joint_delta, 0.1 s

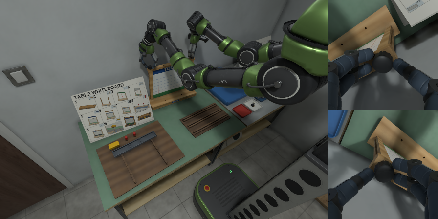R joints -20 56 54 -34 -98 -114, 740 -30 314, -5 7 -100, -58 81 9, 25, tips 0 -22 145, 12 21 146, -12 21 146. L joints 2 52 62 -24 -88 -139, 766 280 314, -6 -8 -100, 67 74 -10, 27, tips 0 22 145, 12 -21 146, -12 -23 147. Torso joints 679. Base. Camera -37 666 874, 58 -36 -73, -52 -86 1

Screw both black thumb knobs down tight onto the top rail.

R511459581599599241503t500498500i500502500m500502500 L488545412398401759501t500502500i500500500m500500500 B500500500
